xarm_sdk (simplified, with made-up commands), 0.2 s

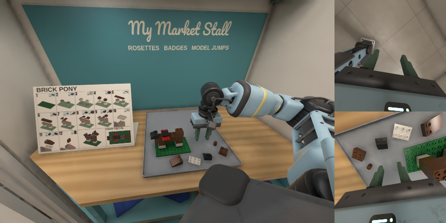R 345 -435 928, 0 -1 -100, 63 77 -1, 37. L -33 293 260, -32 0 -95, 1 100 0, 60. Base. Head -45 31. Camera 194 -64 1285, 61 -61 -52, -71 -71 0
right.set_servo_cartesian([345.0, -434.9, 927.7, -179.7, 0.2, 140.7])
right.set_gripper_position(289)
left.set_servo_cartesian([-33.3, 293.4, 260.3, -179.7, -18.5, 179.6])
left.set_gripper_position(466)
base.move(0.0, 0.0, 0.0)
head.move(-44.9, 31.0)

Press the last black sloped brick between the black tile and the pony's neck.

right.set_servo_cartesian([345.3, -434.8, 927.7, -179.6, 0.2, 140.7])
left.set_servo_cartesian([-33.4, 293.4, 260.3, -179.7, -18.5, 179.6])
base.move(7.5, 30.2, -2.7)
